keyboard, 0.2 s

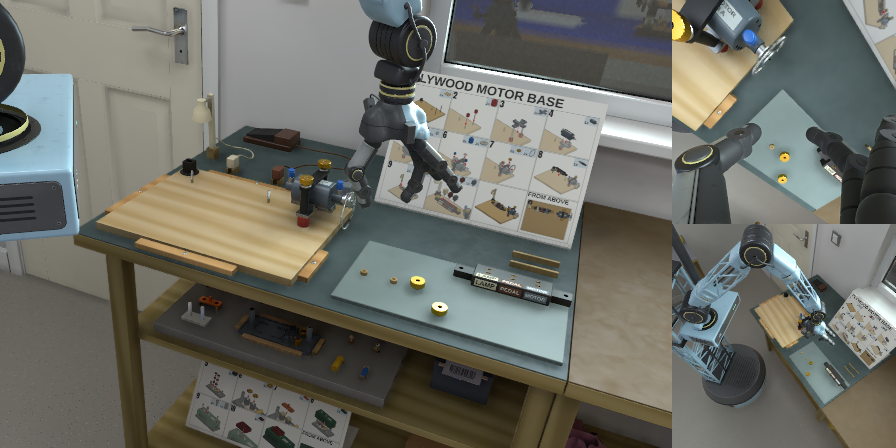R 134 495 1039, 3 100 0, 93 -3 37, 59, tips 0 -42 176, 30 122 159, 0 40 178, -30 124 157. Base. Camera 615, 4 48 88, 100 -8 0

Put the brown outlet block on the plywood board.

> d42 f10 s19 q9
